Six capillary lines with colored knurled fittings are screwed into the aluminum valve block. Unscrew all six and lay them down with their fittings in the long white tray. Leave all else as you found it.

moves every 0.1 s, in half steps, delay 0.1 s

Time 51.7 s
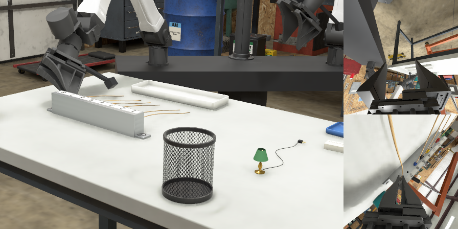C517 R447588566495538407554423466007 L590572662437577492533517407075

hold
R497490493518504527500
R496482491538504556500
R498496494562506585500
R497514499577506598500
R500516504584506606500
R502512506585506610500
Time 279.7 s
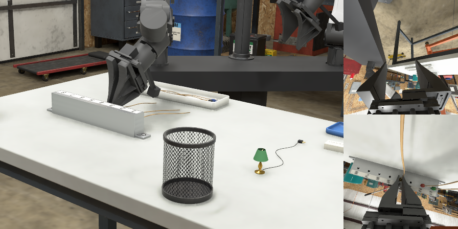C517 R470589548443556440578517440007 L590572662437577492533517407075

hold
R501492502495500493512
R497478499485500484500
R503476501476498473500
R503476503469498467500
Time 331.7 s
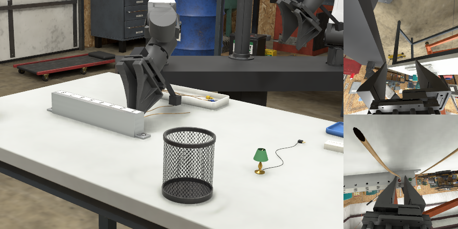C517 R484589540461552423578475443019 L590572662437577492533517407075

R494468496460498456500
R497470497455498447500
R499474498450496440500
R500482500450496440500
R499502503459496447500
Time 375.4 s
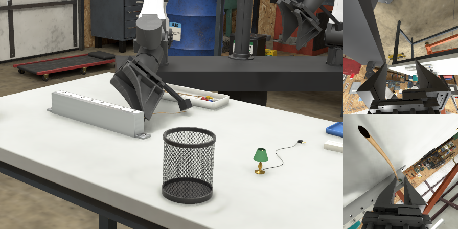C517 R489589535483535408557427462020 L590572662437577492533517407075

R500492494486500486500
R500472485504502516480
R493490488533506549500
R495510493555506573500
R496508495557506576500
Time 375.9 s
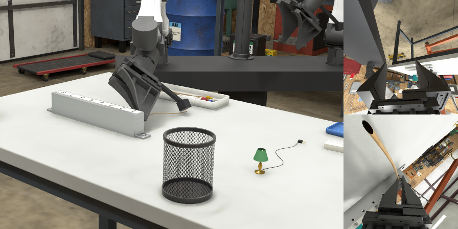C517 R490588534477541412566440455008 L590572662437577492533517407075

R498502494545504564500
R498506496529502540500
R501512497517502521500
R504512498
hold
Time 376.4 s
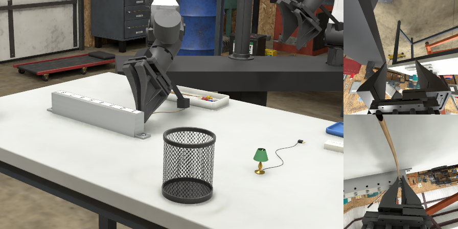C517 R489589534462551423577472443007 L590572662437577492533517407075

hold
hold
hold
hold
hold
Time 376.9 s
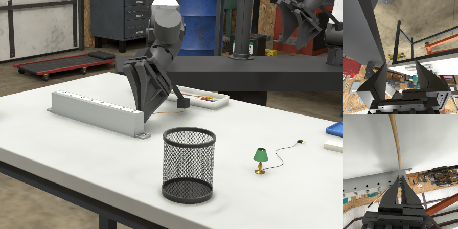C517 R489589534462551423577472443007 L590572662437577492533517407075

hold
hold
hold
hold
R504494498494500496512
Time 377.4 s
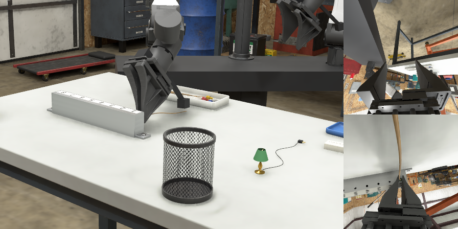C517 R489589534462551423577472443007 L590572662437577492533517407075

R504478500487498488500
R508476503480498478500
R505478507478498472500
R497472503471498466500
R491466499463498461500
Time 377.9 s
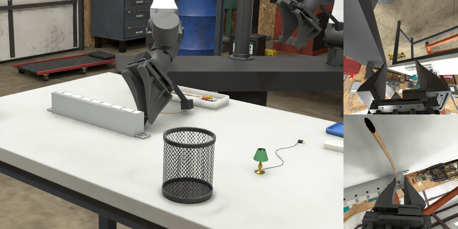C517 R491590535470548417573456448019 L590572662437577492533517407075

R490462496455498453500
R493470494452498446500
R495496498460498449500
R497516503471498460500
R498492496482498483500
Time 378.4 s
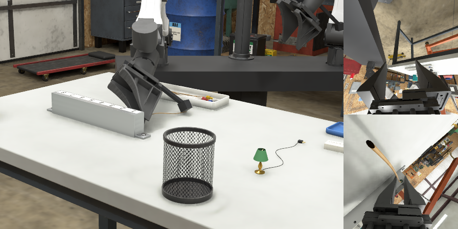C517 R489588535485532406552422465019 L590572662437577492533517407075

R499476492499500509480
R494498496524504533500
R493518499543506554500
R495514498553506567500
R497508497553506567500
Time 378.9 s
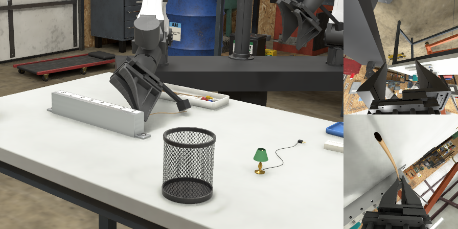C517 R490588534476542412568443454008 L590572662437577492533517407075

R497508499543504554500
R499506503527504534512
R499490503507502512500
R501474502491500495500
R507472501484498483500
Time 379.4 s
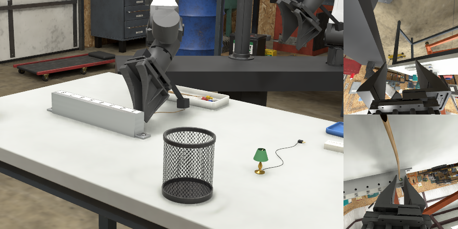C517 R488588534463549421577468444020 L590572662437577492533517407075

R508474503479498474500
R501474502472498468500
R495470498463498461500
R490470497457498453500
R493474499452498446500
